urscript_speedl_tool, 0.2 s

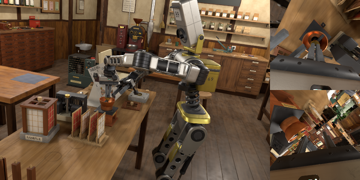R -52 472 1267, -43 28 -86, 72 -47 -52, 52. L -110 489 1265, 0 100 0, -97 0 -23, 5. Base. Camera 663, 4 33 94, 99 -11 0

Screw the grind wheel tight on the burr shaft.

speedl(in_tool([-0.007, -0.097, -0.006, 0.57, -0.28, -0.94]), a=5) # right
rq_move(134) # right
speedl(in_tool([0.000, 0.000, 0.000, 0.00, 0.00, 0.00]), a=5) # left
rq_move(255) # left
set_base([0.000, 0.000, 0.00])
